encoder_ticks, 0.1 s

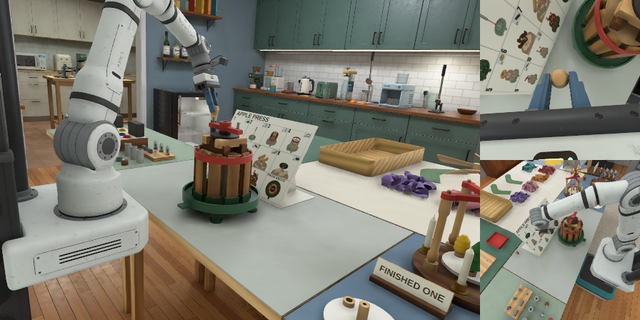R joints -29 18 96 -23 72 97, 536 169 287, 13 -36 -92, -87 -49 7, 24. Torso joints 409. Base. Camera -151 -797 428, 63 73 -26, 77 -63 7
1716,2250,3141,1781,2862,3157,24,409,0,0,2048

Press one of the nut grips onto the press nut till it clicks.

1744,2174,3204,1763,2902,3223,15,409,0,0,2048
